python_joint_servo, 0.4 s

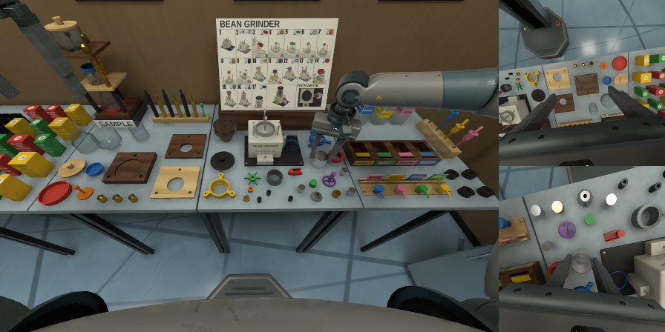R joints 100 49 -109 112 -89 77 -97, 559 -266 44, 0 0 -100, 35 94 0, 51. L joints 130 64 -99 107 -64 111 -134, 478 407 351, 0 0 -100, 0 100 0, 128. Torso joints 676. Base. Camera 130 0 544, 61 -1 -79, -1 -100 0
right.servo_j([1.738, 0.849, -1.904, 1.959, -1.551, 1.337, -1.693])
right.gripper.move(0.051)
left.servo_j([2.274, 1.116, -1.721, 1.865, -1.123, 1.935, -2.331])
left.gripper.move(0.128)
torso.move(0.676)
base.move(0.000, 0.000, 0.000)

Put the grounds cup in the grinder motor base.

right.servo_j([1.766, 0.768, -1.869, 1.870, -1.487, 1.376, -1.576])
right.gripper.move(0.048)
left.servo_j([2.273, 1.116, -1.721, 1.864, -1.124, 1.935, -2.332])
